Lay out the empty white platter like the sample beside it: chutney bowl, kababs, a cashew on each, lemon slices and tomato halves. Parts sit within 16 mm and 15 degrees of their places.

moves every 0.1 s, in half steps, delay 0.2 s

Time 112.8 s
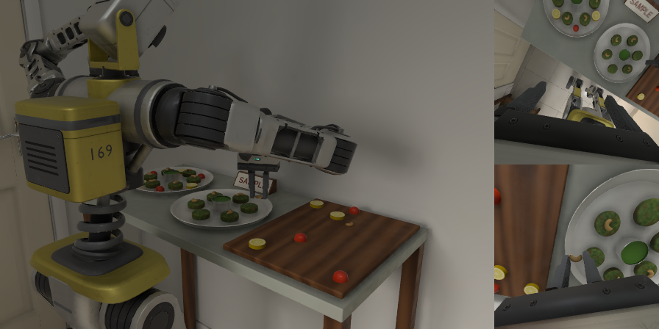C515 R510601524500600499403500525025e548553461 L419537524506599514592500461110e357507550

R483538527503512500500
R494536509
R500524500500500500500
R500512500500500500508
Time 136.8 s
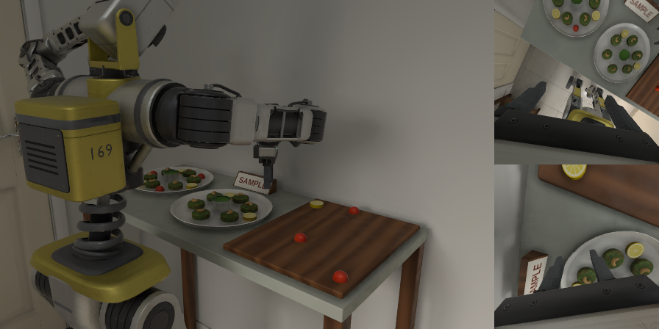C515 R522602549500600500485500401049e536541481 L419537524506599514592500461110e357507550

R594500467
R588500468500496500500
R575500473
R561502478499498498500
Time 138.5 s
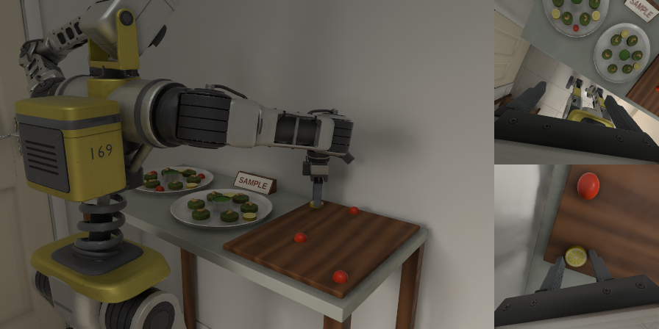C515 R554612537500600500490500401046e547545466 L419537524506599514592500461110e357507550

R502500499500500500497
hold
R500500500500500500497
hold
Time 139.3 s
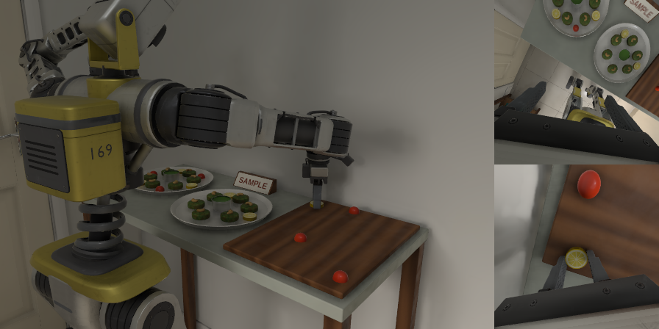C515 R554612537500600500490500401039e547545466 L419537524506599514592500461110e357507550

R500470500
R500462500
R498464501
R500472500
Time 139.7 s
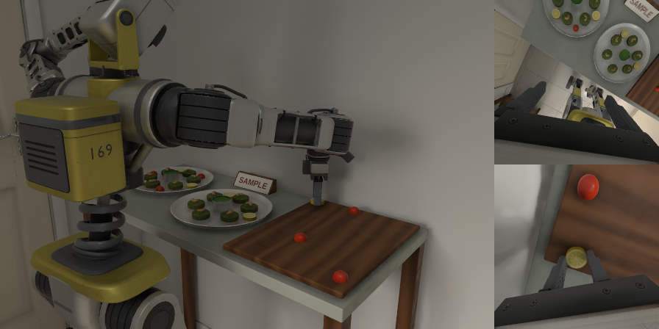C515 R554609537500600500490500401039e548544466 L419537524506599514592500461110e357507550

R500484500
hold
R500498500
hold
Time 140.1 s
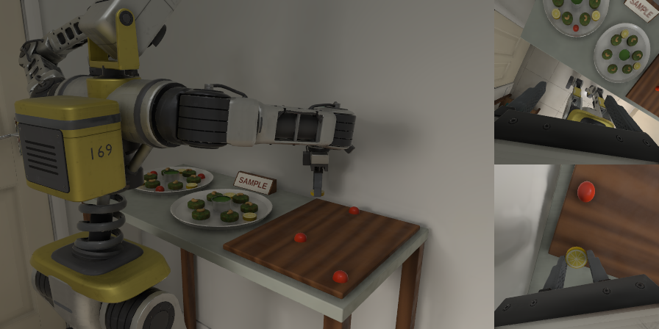C515 R554603537500600500490500401038e549541465 L419537524506599514592500461110e357507550

hold
R482494498500498500500
R458488496500496500500
R430490492500494500500
R410496488500492500500
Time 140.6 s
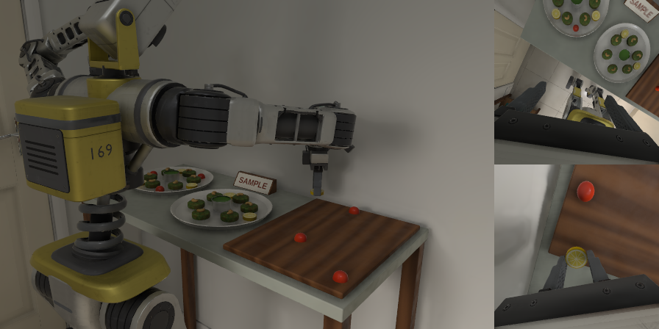C515 R553602537500600500490500400038e549541465 L419537524506599514592500461110e357507550

R397500488498490501500
R396500489498488501500
R394500490500488500500
R395500487500490500500
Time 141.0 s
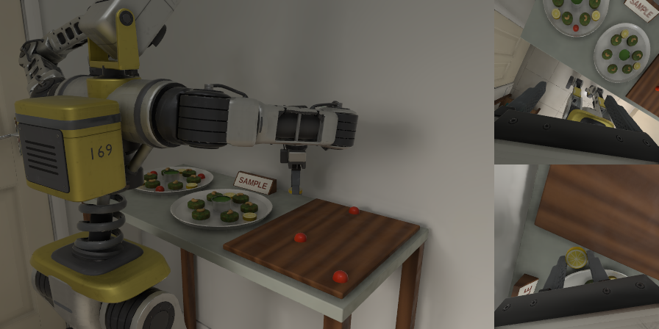C515 R535601535500600500496500400038e549541465 L419537524506599514592500461110e357507550

R395500487500490500500
R395500487500490500500
R393500488500488503500
R395500487500488503500
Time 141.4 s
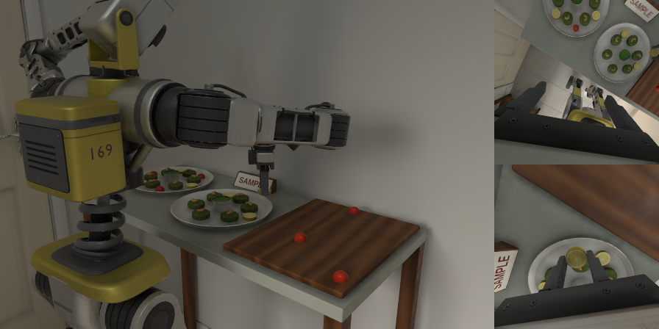C515 R512601533501600500504500400038e546542469 L419537524506599514592500461110e357507550

R396500489500490500500
R396500489500490500500
R393500488498490501500
R395502487500488500500
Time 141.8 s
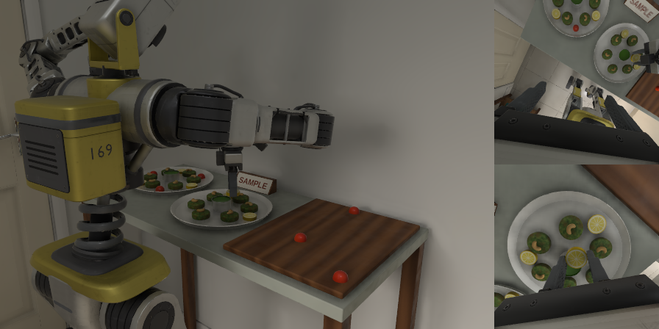C515 R490601531500600500512500401038e539544478 L419537524506599514592500461110e357507550

R397506488500488500500
R406514489500490500500
R435534492501494502500
R466552497
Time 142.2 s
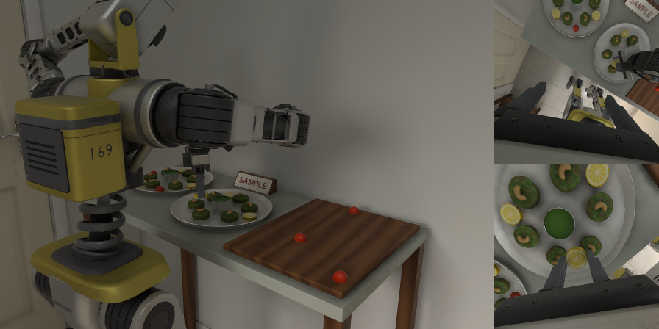C515 R467602528500600500521500402038e526545488 L419537524506599514592500461110e357507550

R489552498
R497542500
R500526500
R500514500500500500506
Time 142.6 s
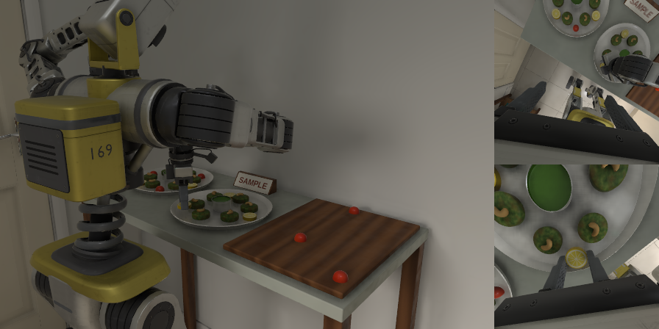C515 R458611527500600500523500403038e519550490 L419537524506599514592500461110e357507550

hold
hold
hold
hold
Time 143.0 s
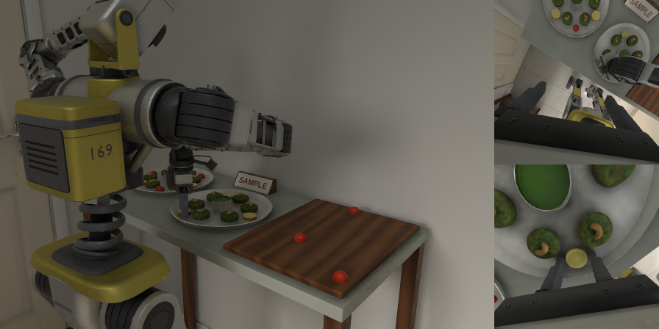C515 R458615527500600500523500403044e519552490 L419537524506599514592500461110e357507550

hold
R500476500
R503452498
R522440486499502498500
R545444470497504500496
R568464454498508501500
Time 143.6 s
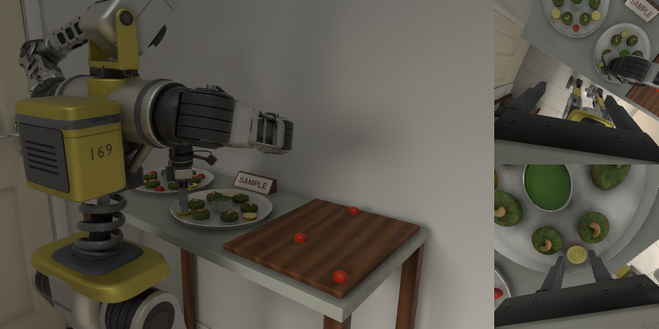C515 R458609527500600500523501403044e520549490 L419537524506599514592500461110e357507550

R582488443500510500500
R588500437500510500500
R588502434499510498500
R587502432499510498500
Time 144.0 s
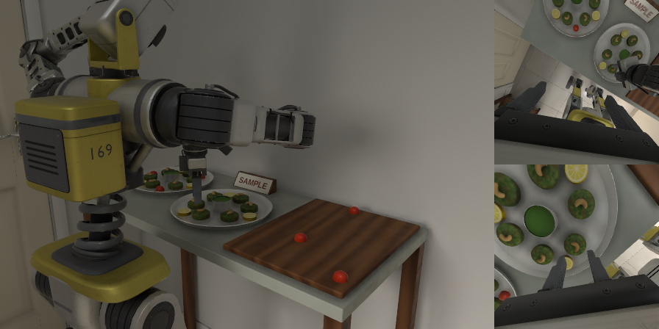C515 R471601518500600500518500402040e533545482 L419537524506599514592500461110e357507550

R584502432497510500500
R583500430498510501500
R582500429500510500500
R582500429499510498500
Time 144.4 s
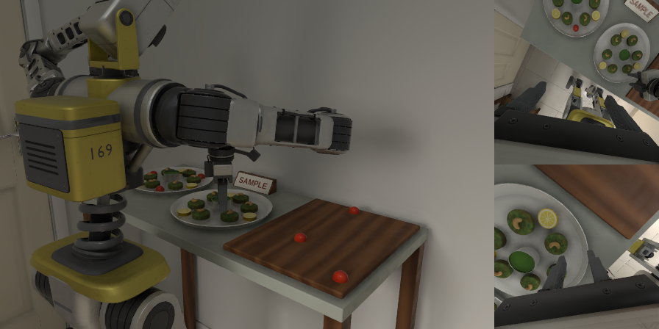C515 R489602504500600500511500401040e549544464 L419537524506599513592500461110e357507550

R581502427499510498500
R578502427499510498500
R577500425500510500500
R575500423498510501500
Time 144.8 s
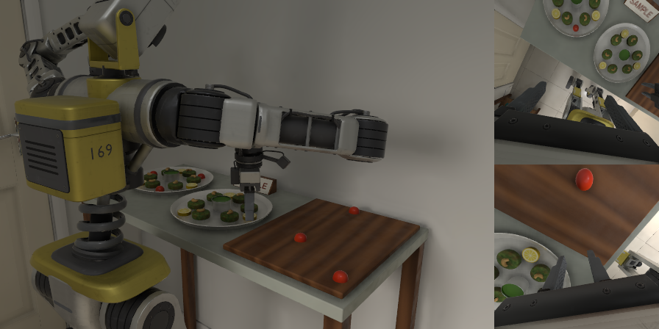C515 R506602488500600500503500400040e558541438 L419537524506599513592500461110e357507550

R574500422497510500500
R575500419499512498500
R572500419500512500500
R571500417500510500500
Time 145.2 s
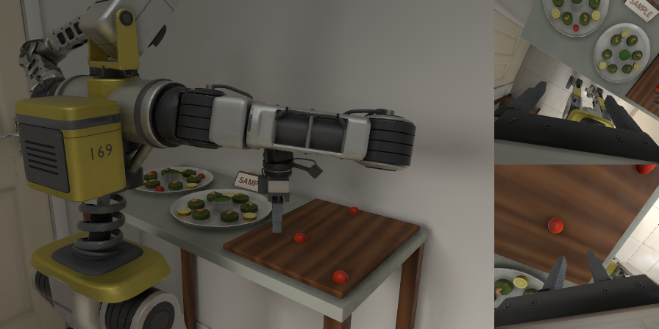C515 R522602471500600500496500400040e558537409 L419537524506599513592500461110e357507550

R571500417499510498500
R566500418499510498500e438476411
R560500422499510498500e438482424
R551504434500508500500
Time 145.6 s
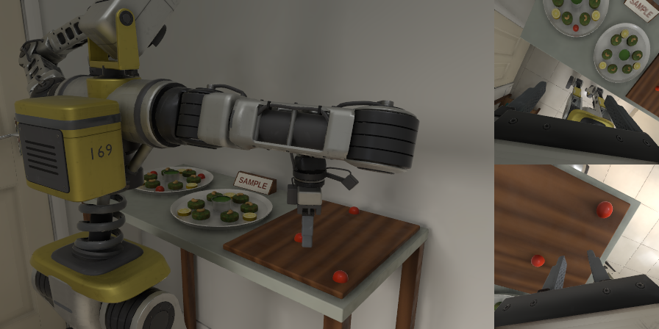C515 R537602453500600500488500401040e546529384 L419537524506599513592500461110e357507550

R542508445500506500500
R526516464
R515520479499502498500
R506514491
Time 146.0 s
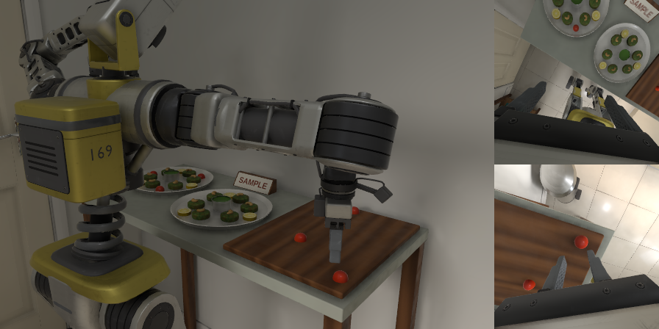C515 R548602439500600500482500402040e535526371 L419537524506599514592500461110e357507550

hold
hold
hold
R501518502
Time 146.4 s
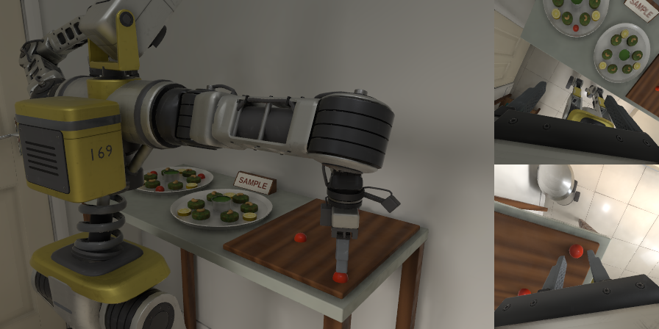C515 R550605436500600500481500402040e534525370 L419537524506599514592500461110e357507550

R501534502498502501497
R500536500
R500526500500500500496
R499514498
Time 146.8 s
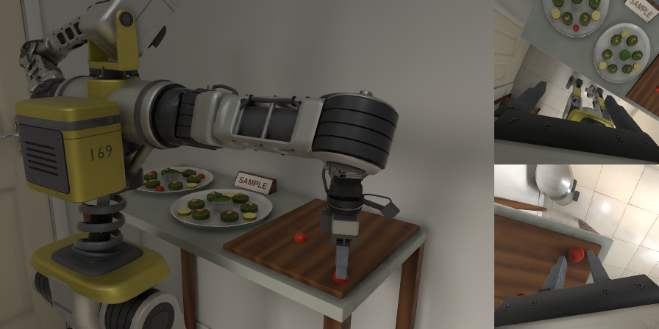C515 R550610436500600499480499402037e535525372 L419537524506599514592500461110e357507550

hold
hold
R500500500500500500497
hold
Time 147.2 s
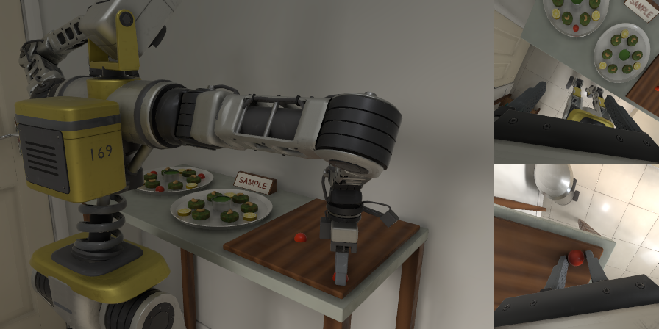C515 R550612436500600499480499402036e537526373 L419537524506599514592500461110e357507550

R500500500500500500497
hold
R498500501500500500497
hold
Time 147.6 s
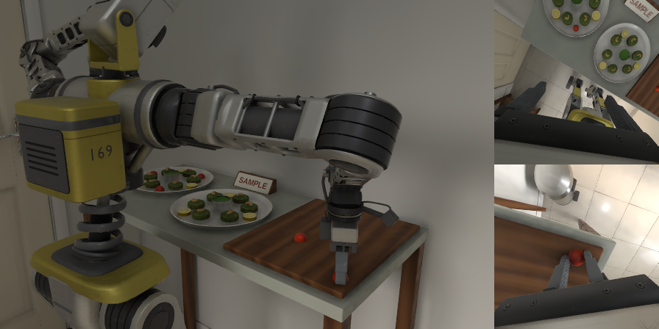C515 R550612436500600499480499402030e537526373 L419537524506599514592500461110e357507550

R500498500
R501488502500500500496
R501476502500500500509
R500470500
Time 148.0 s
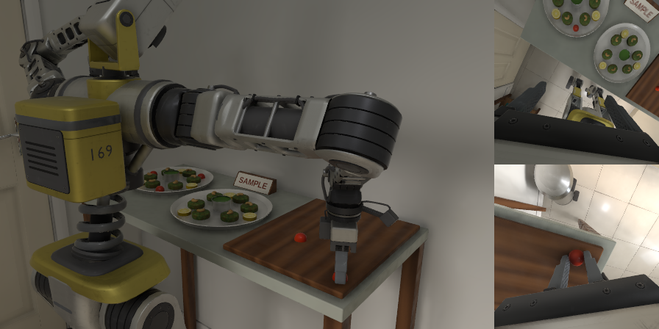C515 R550612436500600499480499402028e537526373 L419537524506599514592500461110e357507550

R499470498
R500478500
R500488500
R502494499
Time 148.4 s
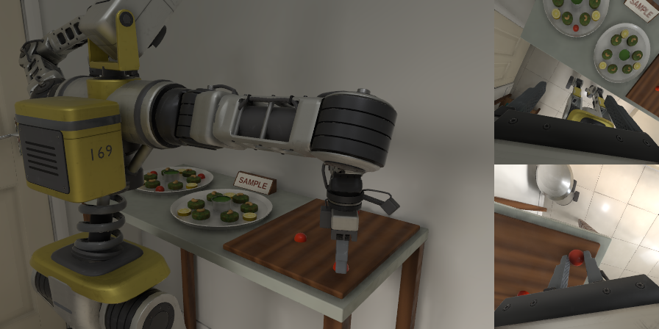C515 R550606436500600499480499402028e535525371 L419537524506599514592500461110e357507550

hold
R500500500
hold
R498498504
R489486515503500500500
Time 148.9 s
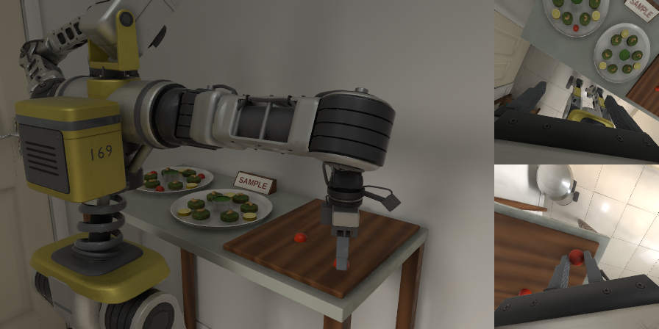C515 R550605436500600499480499402028e534525371 L419537524506599514592500461110e357507550

R476476532
R458482558
R442494577
R433500585
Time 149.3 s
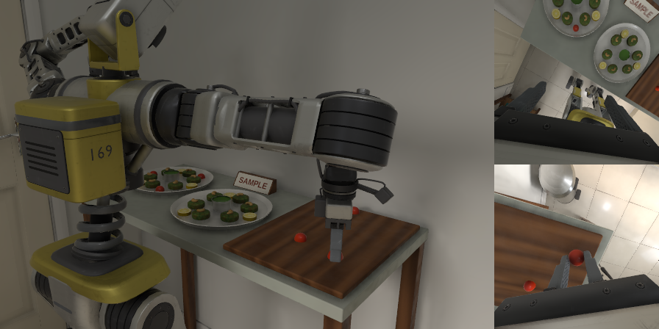C515 R546602441500600500480500402028e535525372 L419537524506599514592500461110e357507550

R429500586
R426500585
R428500584e555528621
R425500584
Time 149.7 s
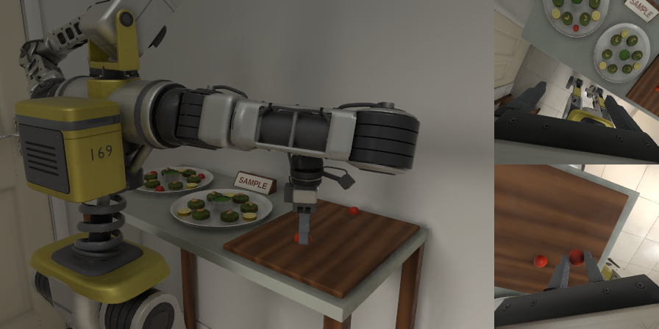C515 R532601459500600500481500402028e549531388 L419537524506599514592500461110e357507550

R424498582
R420500580
R420500580
R417500577e487520635
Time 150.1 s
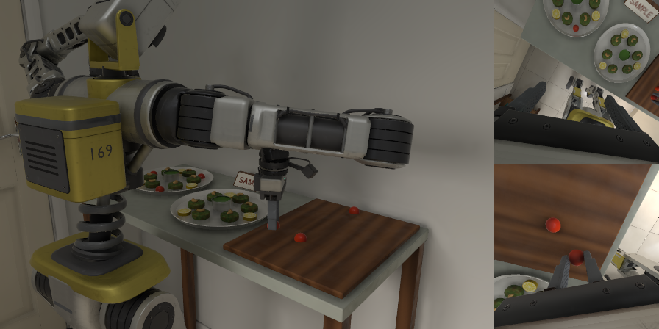C515 R516601477500600500480500402028e559538416 L419537524506599514592500461110e357507550

R416500575e475516629
R416500575e461516624
R415500574e451514617
R415502571
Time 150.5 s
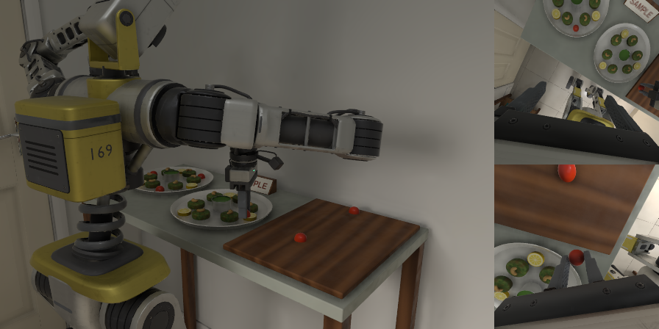C515 R499601494500600500480500402028e557542446 L419537524506599514592500461110e357507550

R419510566
R440532546
R466554525
R487556509
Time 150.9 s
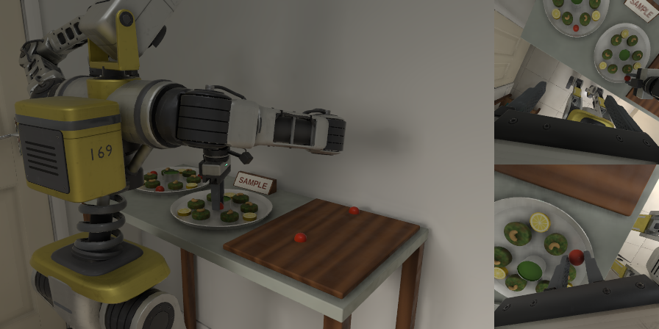C515 R482603509500600500480500402028e545545470 L419537524506599514592500461110e357507550

R497546502
R500528500
R500512500500500500510
R500504500500500500508
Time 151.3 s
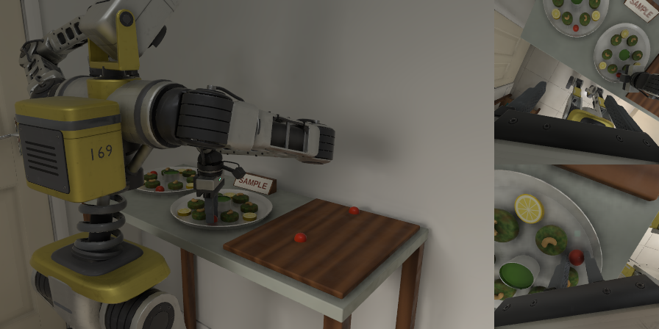C515 R479614511500600500480500402028e540551473 L419537524506599514592500461110e357507550

hold
hold
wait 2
R500474500
R504450499
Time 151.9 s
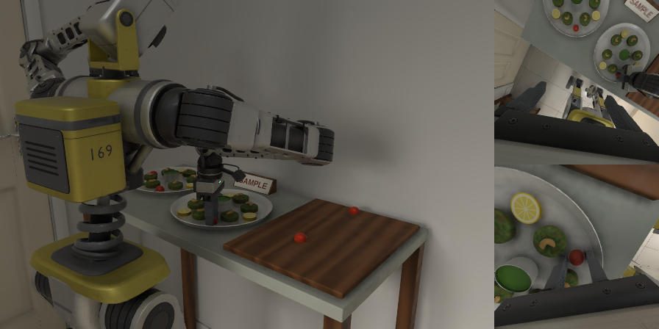C515 R479615511500600500481500402036e540552473 L419537524506599514592500461110e357507550

R526440488500496500500
R552444473500492500504
R577464459500486500500
R594488452500484500500
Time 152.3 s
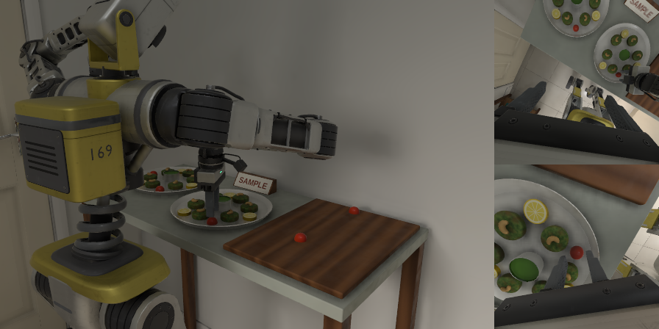C515 R481606510500600500482500402036e543548472 L419537524506599514592500461110e357507550

R599500449500482500500
R600500447499482498500
R600500450499482498500
R600500450498482501500
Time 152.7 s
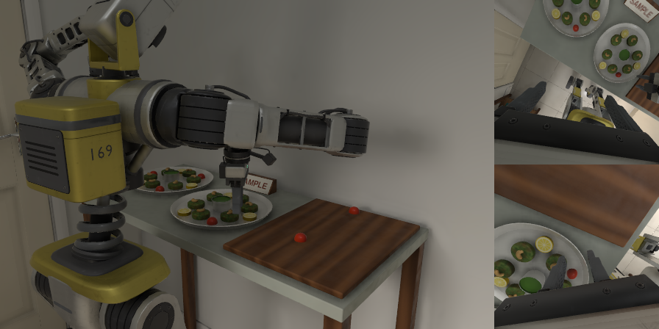C515 R500602500500600501493501400040e555543453 L419537524506599513592500461110e357507550

R597500450498482501500
R591502452499484498500
R580504460499486498500
R564508469500488500500
